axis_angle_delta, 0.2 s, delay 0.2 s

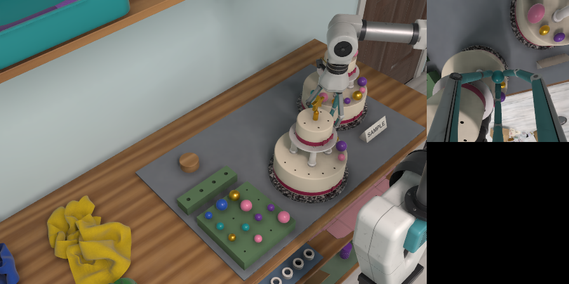R 438 -283 153, 1 2 -100, -74 -67 -2, 28, tips 0 -20 199, 17 10 200, -18 11 199. Camera -177 645 1158, 56 -44 -71, -65 -76 -4

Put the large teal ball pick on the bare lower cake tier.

position: -0.1 0.0 -1.5; gripper: 1.2; thumb: 0.0 0.4 -0.1; index: -0.6 -0.2 -0.2; middle: 0.6 -0.3 -0.2
